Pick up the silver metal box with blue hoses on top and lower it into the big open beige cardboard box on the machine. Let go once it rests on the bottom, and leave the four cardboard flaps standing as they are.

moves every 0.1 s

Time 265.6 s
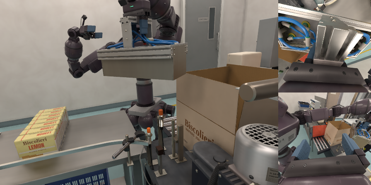C517 R434476540597508479483465408094e363545590 L505490417500600500419500559040e543477486

L551484500500514500500e533484509
L552487501500514500500
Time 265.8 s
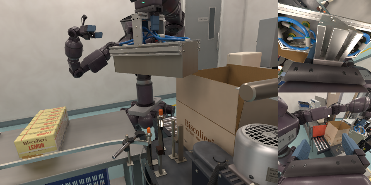C517 R434476540597508479483465408094e363544590 L513489417500600500425500566040e551474488

L550491500500514500500
L550495499500513500500
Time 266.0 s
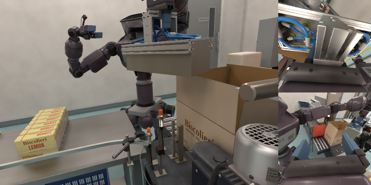C517 R434476540597508479483465408094e363544590 L527488416500600500436500576040e558474489

L551495499500512500500
L552493501500512500500
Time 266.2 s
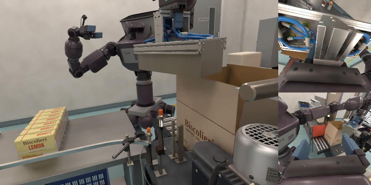C517 R434476540597508479483465408094e363544590 L538488415500600500444500583040e564474490

L551492501500512501500
L550494500500512500500
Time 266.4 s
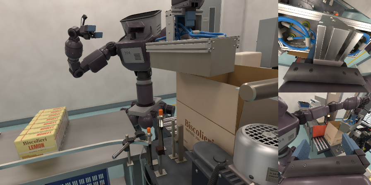C517 R434476540597508479483465408094e363544590 L547488415500600500451500587040e569474492

L549495500500510500500
L548495500500509500500
